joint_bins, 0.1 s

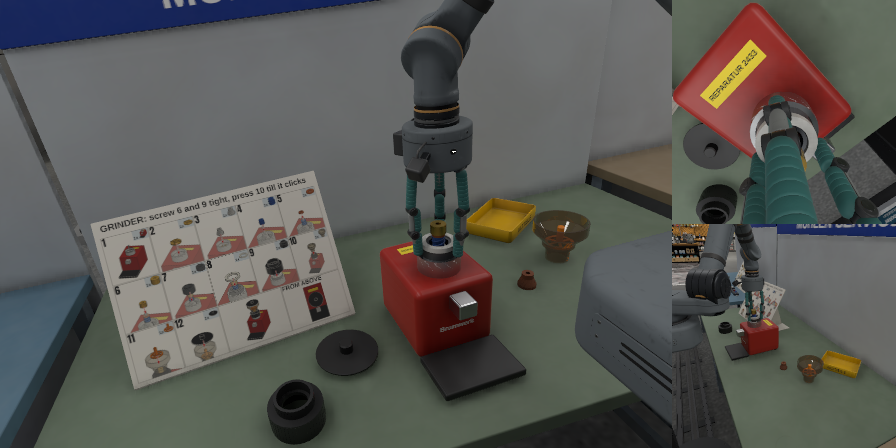R joints 27 -77 29 113 -12 44 39, 423 186 188, 0 0 -100, -1 -100 0, 56. Torso joints 835. Base. Camera -139 465 542, 88 -18 -44, -25 -96 -12

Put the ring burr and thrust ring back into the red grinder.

128 128 128 128 128 129 128 92 128 128 128 128
